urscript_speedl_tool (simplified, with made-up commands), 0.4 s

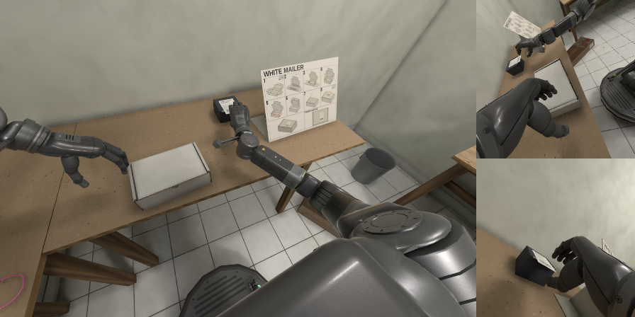R -7 459 619, -12 60 79, -13 -80 59, 40, tips 15 19 124, 21 74 125, 4 74 125, -13 75 122, -27 77 109. L -341 390 254, 3 99 -14, -83 -5 -55, 75, tips 15 -2 124, 22 -92 125, 4 -92 125, -13 -92 122, -28 -94 107. Base. Head -27 46. Camera 1339, 3 77 64, 100 -3 0

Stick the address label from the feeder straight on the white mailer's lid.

right: speedl(in_tool([-0.052, 0.001, 0.043, -0.16, 0.37, -0.17]), a=5)
right: rq_move(150)
right: set_thumb([0.000, 0.000, 0.000])
right: set_index([0.000, 0.000, 0.000])
right: set_middle([0.000, 0.000, 0.000])
right: set_ring([0.000, 0.000, 0.000])
right: set_little([0.000, 0.000, 0.000])
left: speedl(in_tool([-0.001, -0.002, 0.000, 0.00, 0.00, 0.00]), a=5)
left: rq_move(55)
left: set_thumb([0.000, 0.000, 0.000])
left: set_index([0.000, 0.000, 0.000])
left: set_middle([0.000, 0.000, 0.000])
left: set_ring([0.000, 0.000, 0.000])
left: set_little([0.000, 0.000, 0.000])
set_base([0.000, 0.000, 0.000])
set_head([0.00, 0.00])
